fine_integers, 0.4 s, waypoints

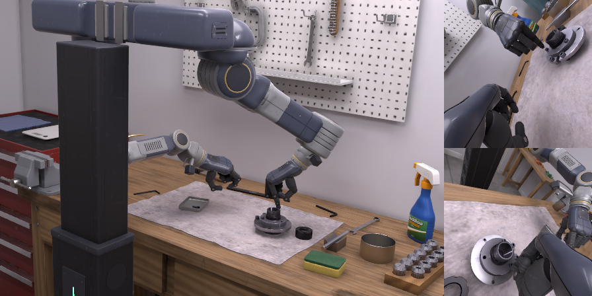R 489 -130 71, 0 0 -100, -63 78 -1, 0, tips 21 44 80, 18 45 124, 6 44 74, -10 40 66, -22 39 60. L 496 70 72, 42 1 -91, -61 74 -27, 8, tips 17 -30 106, 18 -64 108, 7 -43 74, -10 -40 66, -21 -39 60. Base. Camera -932 -956 677, 78 57 -26, 60 -80 4
48932,-12960,7077,-10439,29602,-87,0,2090,4382,8037,1770,4547,12366,610,4358,7446,-1004,3996,6601,-2206,3855,5975,49558,7014,7178,-9788,25490,-1989,797,1729,-3035,10612,1793,-6356,10812,665,-4306,7396,-1007,-4000,6581,-2130,-3872,5960,0,0,0

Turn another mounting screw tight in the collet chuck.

49011,-12661,7185,-13858,28171,-72,0,2148,4392,8025,1707,4671,12437,611,4359,7439,-1006,3996,6592,-2219,3851,6028,49499,7091,7176,-9788,25490,-2002,859,1735,-3030,10606,1793,-6300,10827,663,-4309,7408,-1013,-3991,6582,-2098,-3877,5964,0,4,2
